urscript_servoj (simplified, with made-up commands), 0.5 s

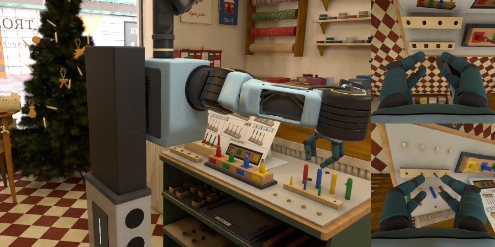R joints 64 81 -64 112 -79 80 111, 422 -307 157, 4 31 -95, -15 94 30, 30, tips 19 -23 131, 19 24 131, -19 23 131, -19 -22 131. L joints 115 77 -110 128 -82 90 -40, 371 280 195, 0 -1 -100, 0 -100 1, 30, tips 18 23 131, 19 -23 131, -19 -23 131, -19 23 131. Torso joints 692. Base. Camera -482 -802 481, 60 77 -23, 79 -61 1
right: servoj([1.1171, 1.4214, -1.1235, 1.9635, -1.3771, 1.4008, 1.9317])
right: rq_move(186)
right: set_thumb([0.019, -0.023, 0.131])
right: set_index([0.019, 0.024, 0.131])
right: set_middle([-0.019, 0.023, 0.131])
right: set_ring([-0.019, -0.022, 0.131])
left: servoj([2.0156, 1.3485, -1.9146, 2.2409, -1.4379, 1.5772, -0.6910])
left: rq_move(186)
left: set_thumb([0.018, 0.023, 0.131])
left: set_index([0.019, -0.023, 0.131])
left: set_middle([-0.019, -0.023, 0.131])
left: set_ring([-0.019, 0.023, 0.131])
set_torso([0.692])
set_base([0.000, 0.000, 0.0000])

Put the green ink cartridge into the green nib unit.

right: servoj([1.6535, 1.2092, -1.6629, 1.8629, -1.4176, 1.4651, 2.0007])
right: rq_move(187)
right: set_index([0.019, 0.023, 0.130])
right: set_middle([-0.019, 0.024, 0.131])
right: set_ring([-0.019, -0.023, 0.131])
left: servoj([2.0343, 1.3478, -1.9283, 2.2409, -1.4312, 1.5780, -0.6918])
left: set_thumb([0.018, 0.024, 0.131])
left: set_middle([-0.019, -0.022, 0.131])
set_torso([0.690])
set_base([0.000, 0.000, -0.0003])
